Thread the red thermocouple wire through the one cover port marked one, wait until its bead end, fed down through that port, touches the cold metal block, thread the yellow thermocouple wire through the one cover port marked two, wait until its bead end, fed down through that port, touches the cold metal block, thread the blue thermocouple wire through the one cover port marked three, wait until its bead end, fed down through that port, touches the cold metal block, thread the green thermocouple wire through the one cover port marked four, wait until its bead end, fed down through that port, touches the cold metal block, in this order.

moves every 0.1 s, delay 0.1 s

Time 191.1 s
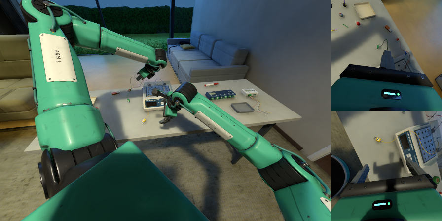C543 R493603358460580545507454589110e584590280 L454583414432564536541493591000e415511349

L509507522503500504500
L507507516
L505506510
L503504505
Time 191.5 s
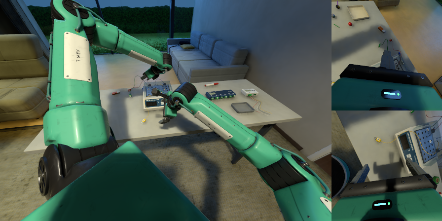C543 R493602358460580545507454589110e584590279 L458587423428559538541492591000e428511355

L501501502
L500499500501500500500
hold
hold
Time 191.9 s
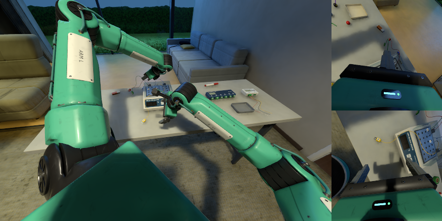C543 R493602358460580545507454589110e585590279 L459588424429559538541491591000e430512356

hold
hold
hold
hold
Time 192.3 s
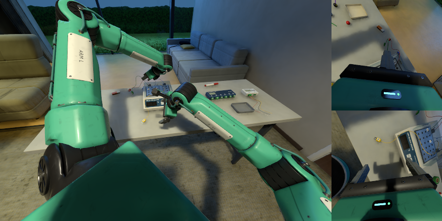C543 R493602358460580545507454589110e585590279 L459588424429559538541491591000e430512356

L503500497
L505501496
L506501496
L505501497
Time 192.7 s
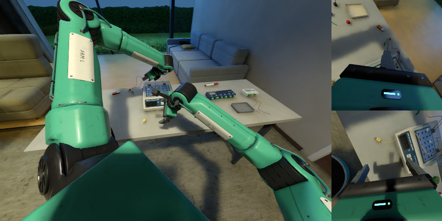C543 R493602358460580545507454589110e585590279 L461589423429559538541491591000e432512356

L503500497
L501499498
hold
hold
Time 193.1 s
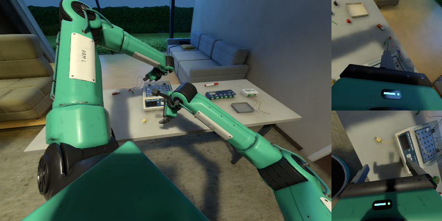C543 R493602358460580545507454589110e585590279 L461589423429559538541491591000e432512357

hold
L500500499
L501501499
L501502499
L500502499
L500502500499501500500
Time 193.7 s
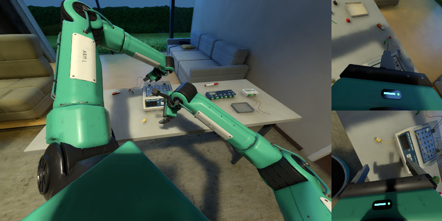C543 R493602358460580545507454589110e585590279 L462590423429559538541491591000e433512357

L500503500498501500500
L501505500496501499500
L501507501495502498500
L502508502493503498500
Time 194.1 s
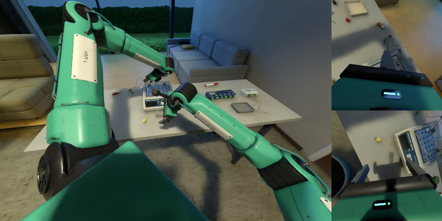C543 R493602358460580545507454589110e585590279 L462592424429560537542494591000e433513358

L503509501492503498500
L504509500491503498500
L504509499491504498500
L504507498493503498500
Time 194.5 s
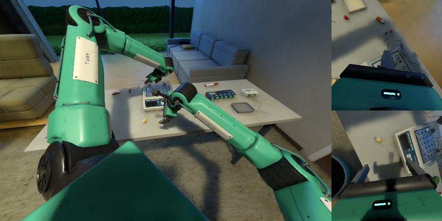C543 R493602358460580545507454589110e585590279 L463597425433567532547505588000e433516359

L504505498495502498500
L503502498497501499500
hold
hold
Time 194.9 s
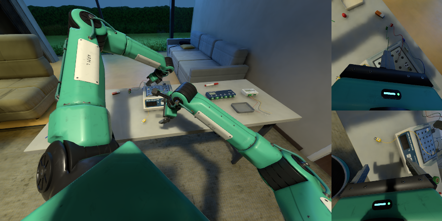C543 R493602358460580545507454589110e585590279 L465599425435571529549509587000e433517360

hold
hold
hold
L499500498500500497500
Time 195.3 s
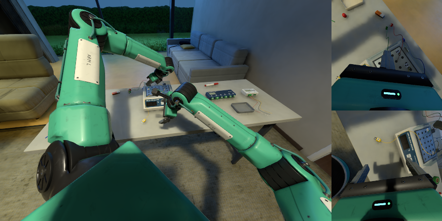C543 R493602358460580545507454589110e585590279 L465599425435571529549510587000e433517360

L499501498499501494500
L499501498499501493500
L500501498501501495500
L502500497503502500500
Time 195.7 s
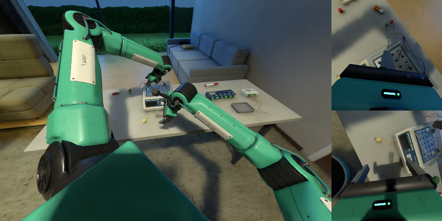C543 R493602358460580545507454589110e585590279 L465600425442576529551506586000e428518359

L504500496504502505500e508500503
L505500496505503507500
L504500497506503507500
L504500496506503506500
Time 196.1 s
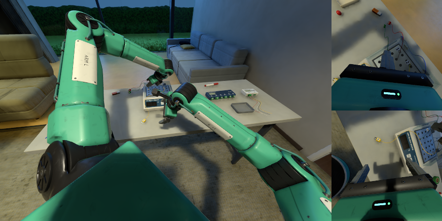C543 R493603358460580545507454589110e585590279 L466601424438570536554504584000e431518359

L504501495505503506500
L503500496504502505500
L503500497503502504500
hold
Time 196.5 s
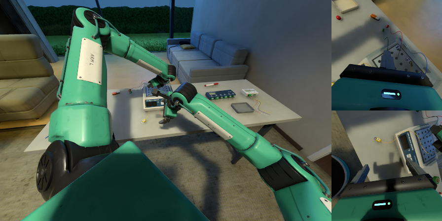C543 R493603358460580545507454589110e585590279 L468602423434561543557503582000e437516360

L500499498501500501500
hold
hold
hold
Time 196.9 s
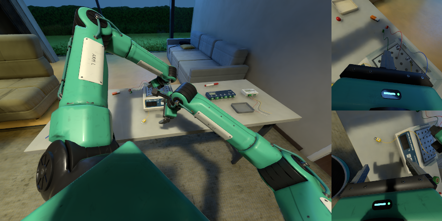C543 R493603358460580545507454589110e585590279 L468602423433560544557503582000e437516360

hold
L500498499500500500515
hold
hold
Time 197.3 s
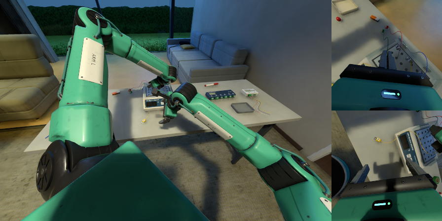C543 R493603358460580545507454589110e585590279 L468602423433560544557503582015e437516360

hold
L501498498
L503495497
L506491495500500499518
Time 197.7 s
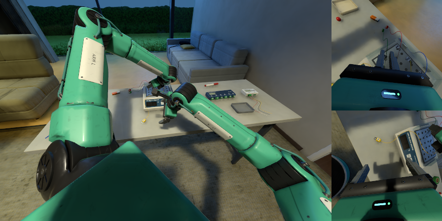C543 R493603358460580545507454589110e585590279 L468602422433560544557503582015e438516360

L510485492498500497500
L514480489495500493535
L516477488493500488500
L516476488490500485540
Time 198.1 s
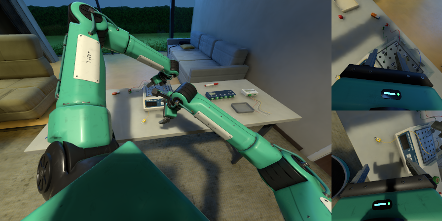C543 R493603358460580545507454589110e584590279 L473595419438567541557503582060e436513358

L516476488489500484540
L516477488490500485529
L513481490492500488500
L509487493494500491500
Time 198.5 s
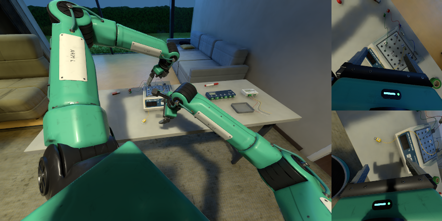C543 R493603358460580545507454589110e585590279 L480585414457586529558502581110e426512355

L505493496e495505501
L501497498
hold
L500498498500500500500
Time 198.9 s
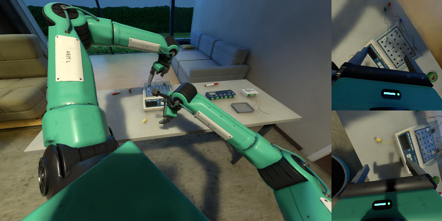C543 R493603358460580545507454589110e585590279 L482584414461588526558502581110e424513355

hold
hold
L500499499
hold
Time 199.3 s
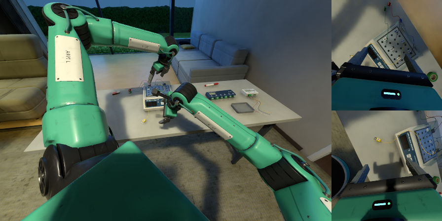C543 R493603358460580545507454589110e585590279 L482583414461588526558502581110e424513355

hold
hold
hold
hold
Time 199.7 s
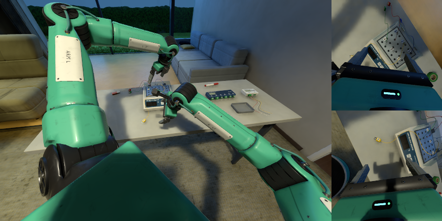C543 R493603358460580545507454589110e585590279 L482584414461588526558502581110e424513355

hold
hold
hold
hold
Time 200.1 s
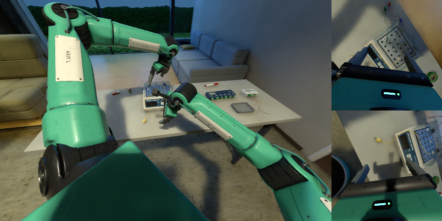C543 R493603358460580545507454589110e585590279 L482584414461588526558502581110e424513355

done
